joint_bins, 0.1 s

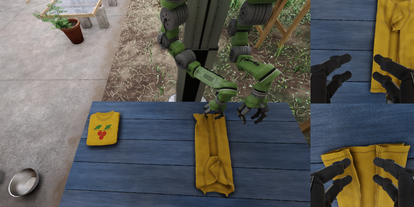R joints -41 -17 75 40 39 -126 -2, 405 51 863, 2 -10 -99, 7 99 -10, 40, tips 18 -28 146, 18 28 146, -18 28 146, -18 -28 146. L joints -1 -37 86 71 42 -123 133, 506 196 1001, 37 0 -93, 0 -100 0, 40, tips 19 28 146, 18 -28 147, -18 -28 146, -18 28 146. Torso joints 740. Base. Camera 905 -229 1750, -55 -8 -83, -5 100 -6

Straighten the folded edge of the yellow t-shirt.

129 121 132 137 132 125 129 81 128 128 128 128 128 128 128 128 128 128 128 128 128 128 129 127 129 126 129 82 128 128 128 128 128 128 128 128 128 128 128 128 126 128 128 128
